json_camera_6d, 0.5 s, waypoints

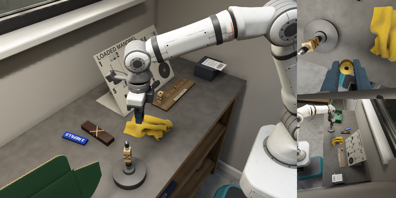R -28 58 778, 1 77 64, 20 -63 75, 23. Camera 752, 0 -77 -63
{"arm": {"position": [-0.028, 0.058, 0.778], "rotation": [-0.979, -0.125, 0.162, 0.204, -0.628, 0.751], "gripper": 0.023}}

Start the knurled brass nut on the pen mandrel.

{"arm": {"position": [-0.062, 0.098, 0.712], "rotation": [-0.998, -0.034, 0.048, 0.059, -0.638, 0.768], "gripper": 0.000}}
